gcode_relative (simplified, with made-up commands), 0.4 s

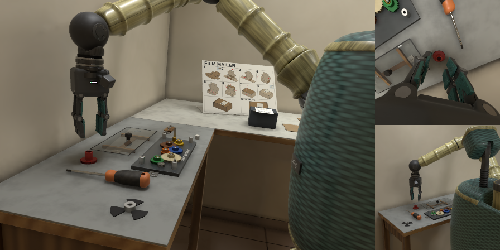R 695 -60 91, -1 -1 -100, 77 64 -1, 38. Base. Camera 405 589 293, 7 -97 -25, -99 -9 9

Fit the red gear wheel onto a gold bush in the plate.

G91 G1 X2.2 Y2.5 Z-13.4 A-0.2 B-0.1 C-0.1 S38.2
